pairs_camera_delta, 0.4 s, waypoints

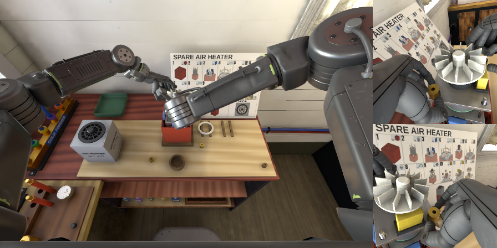R -4 -46 571, -33 27 91, 72 -56 42, 13, tips 14 22 91, 14 57 92, 5 37 62, -8 34 55, -18 33 49. L -70 -97 608, 28 83 47, -81 47 -35, 13, tips 14 -22 90, 15 -57 91, 6 -37 62, -9 -33 55, -18 -33 49. Base. Head 0 53. Camera 1432, 0 -60 -80

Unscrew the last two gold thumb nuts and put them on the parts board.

R: position x=-1 y=-1 z=+0 rotation rx=+0.0 ry=+0.1 rz=+0.0 grip=-7 thumb thumb_x=+0 thumb_y=+5 thumb_z=+0 index index_x=+1 index_y=-7 index_z=+0 middle middle_x=+0 middle_y=+0 middle_z=-1 ring ring_x=+0 ring_y=+0 ring_z=+0 little little_x=+0 little_y=+0 little_z=+0 | L: position x=-1 y=-1 z=+1 rotation rx=+0.0 ry=-0.1 rz=+0.0 grip=-8 thumb thumb_x=+1 thumb_y=-4 thumb_z=+0 index index_x=+0 index_y=+7 index_z=+0 middle middle_x=+0 middle_y=+0 middle_z=-1 ring ring_x=+0 ring_y=+0 ring_z=+0 little little_x=+1 little_y=+1 little_z=+1 | base forward=+0 left=+0 turn_left=+0.0
